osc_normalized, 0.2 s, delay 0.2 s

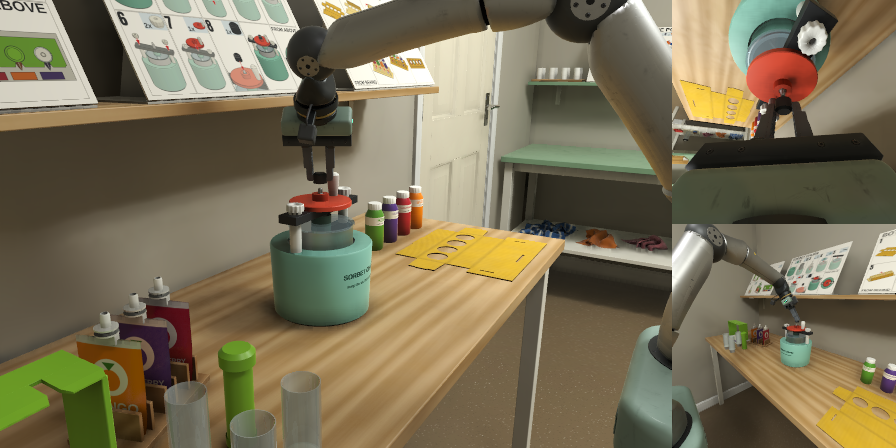R 647 89 253, 26 -43 -87, 85 52 0, 23. Camera 102 858 424, 53 -80 -27, -83 -55 0

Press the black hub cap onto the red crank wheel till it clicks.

[-0.006, 0.002, -0.019, 0.000, 0.000, 0.000, 1.00]
